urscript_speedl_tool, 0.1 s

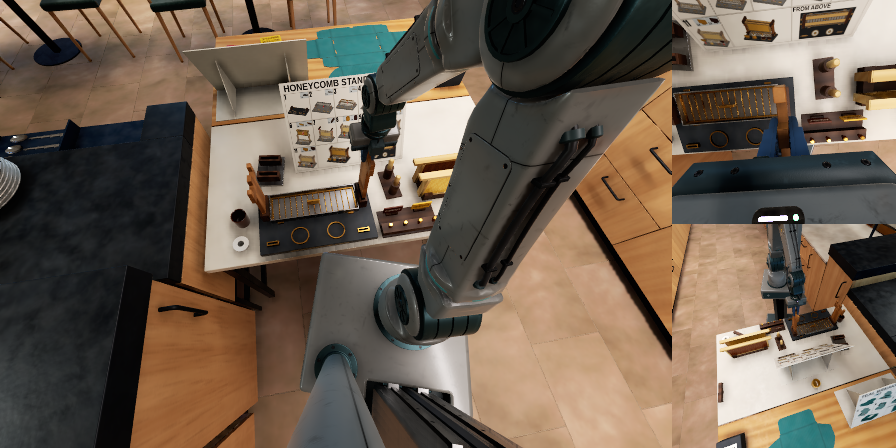R 86 550 448, -2 99 14, 99 0 16, 12. Base. Head 8 66. Camera 1598, 0 91 41, 100 0 0

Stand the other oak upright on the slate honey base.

speedl(in_tool([0.000, 0.000, 0.000, 0.00, 0.00, 0.00]), a=5)
rq_move(239)
set_base([0.000, 0.000, 0.00])
set_head([0.00, 0.00])
